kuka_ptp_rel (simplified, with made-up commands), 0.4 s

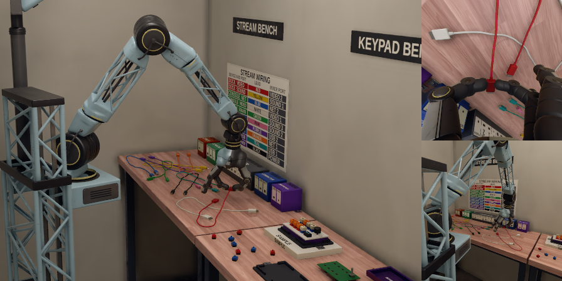R joints 50 30 29 115 -11 39 -146, 595 -222 57, 4 12 -99, -65 76 6, 12, tips 0 -20 158, 30 95 176, 0 15 160, -30 96 175. Torso joints 469. Base. Camera -902 -2156 818, 57 79 -23, 81 -59 1

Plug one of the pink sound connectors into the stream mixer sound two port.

PTP_REL {A1 0.85, A2 0.18, A3 -4.70, A4 -1.93, A5 -0.35, A6 -3.10, A7 5.78}
GRIP(0.0)
